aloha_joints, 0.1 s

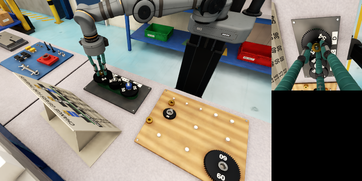R joints 3 43 83 17 -29 95 152, 584 -385 922, 0 -1 -100, -72 -69 0, 30. Torso joints 846. Base. Camera 947 140 1436, -52 -41 -75, -58 81 -5
[0.050, 0.747, 1.447, 0.301, -0.503, 1.661, 2.649, 0.24, 0.846, 0.000, 0.000, 0.000]

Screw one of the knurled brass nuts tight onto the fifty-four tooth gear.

[0.041, 0.759, 1.447, 0.300, -0.503, 1.662, 2.654, 0.33, 0.846, 0.000, 0.000, 0.000]
